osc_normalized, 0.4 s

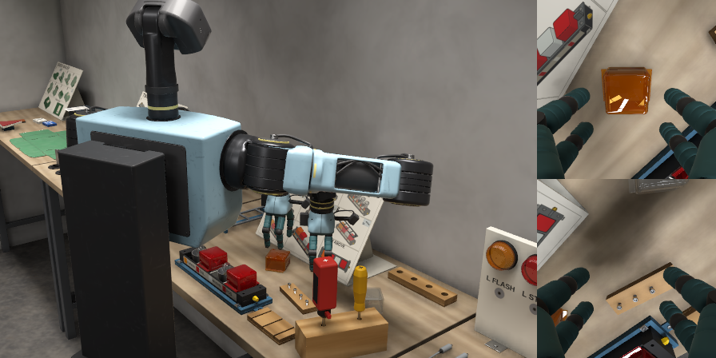R 387 -203 966, 0 0 -100, -91 -41 0, 66, tips 19 -41 131, 19 41 131, -19 41 131, -19 -41 131. L 483 -30 948, 0 1 -100, -98 -19 0, 66, tips 19 41 131, 19 -41 131, -19 -41 131, -19 41 131. Base. Camera -893 -786 1666, 82 47 -33, 49 -87 -1

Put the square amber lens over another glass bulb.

[0.000, 0.000, 0.000, 0.000, 0.000, 0.000, -0.18, 0.000, 0.000, 0.000, 0.000, 0.000, 0.000, 0.000, 0.000, 0.000, 0.000, 0.000, 0.000, 0.002, 0.007, -0.093, -0.005, -0.003, 0.007, -0.19, 0.000, 0.000, 0.000, 0.000, 0.000, 0.000, 0.000, 0.000, 0.000, 0.000, 0.000, 0.000, 0.000, 0.000, 0.000]
